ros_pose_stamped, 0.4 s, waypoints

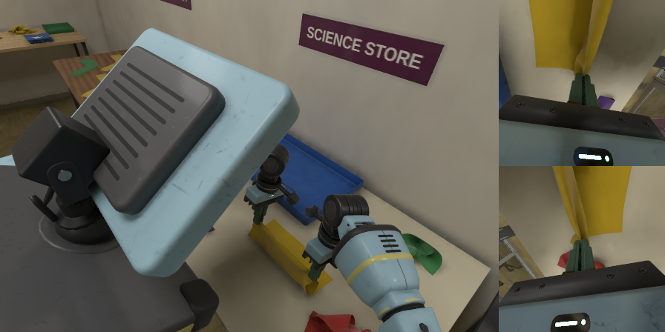R 508 -141 80, -20 2 -98, 98 -7 -20, 2. L 525 84 74, -20 2 -98, -98 8 20, 3. Base. Camera 125 -311 714, 53 58 -62, 75 -66 2
right_pose: {position: {x: 0.5082, y: -0.1408, z: 0.0803}, orientation: {x: -0.729, y: -0.677, z: 0.066, w: 0.078}}
right_gripper: {position: 0.0021}
left_pose: {position: {x: 0.5248, y: 0.0837, z: 0.0743}, orientation: {x: 0.675, y: -0.731, z: -0.075, w: 0.069}}
left_gripper: {position: 0.0025}
base: {forward: 0.0000, left: 0.0000, turn_left: 0.000}

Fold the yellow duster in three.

right_pose: {position: {x: 0.5330, y: -0.1417, z: 0.0679}, orientation: {x: -0.737, y: -0.662, z: 0.090, w: 0.101}}
right_gripper: {position: 0.0030}
left_pose: {position: {x: 0.5550, y: 0.0814, z: 0.0633}, orientation: {x: 0.661, y: -0.739, z: -0.099, w: 0.088}}
left_gripper: {position: 0.0032}
base: {forward: 0.0000, left: 0.0001, turn_left: 0.000}
